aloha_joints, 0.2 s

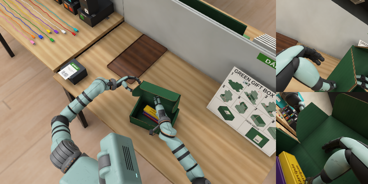R joints 57 27 -51 99 11 -38 60, 583 79 101, 52 46 -72, 53 49 69, 77, tips 14 -1 103, 18 89 104, 4 88 105. L joints 33 49 -7 96 106 -47 53, 601 223 161, 12 -95 -28, -99 -13 0, 52, tips 13 -9 105, 18 -73 105, 3 -73 105. Torso joints 188. Base. Camera -36 -206 1356, 44 29 -85, 54 -84 -1
[0.574, 0.858, -0.114, 1.672, 1.845, -0.818, 0.924, 0.64, 0.013, -0.009, 0.105, 0.018, -0.073, 0.105, 0.003, -0.073, 0.105, 0.994, 0.480, -0.890, 1.723, 0.200, -0.662, 1.050, 0.96, 0.014, -0.001, 0.103, 0.018, 0.089, 0.104, 0.004, 0.088, 0.105, 0.188, 0.000, 0.000, 0.000]

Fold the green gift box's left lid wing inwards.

[0.590, 0.847, -0.162, 1.719, 1.749, -0.773, 1.004, 0.72, 0.013, -0.003, 0.104, 0.018, -0.073, 0.105, 0.003, -0.073, 0.105, 0.993, 0.477, -0.890, 1.712, 0.197, -0.654, 1.050, 1.00, 0.014, -0.006, 0.103, 0.018, 0.089, 0.104, 0.003, 0.091, 0.105, 0.188, 0.000, 0.000, 0.000]
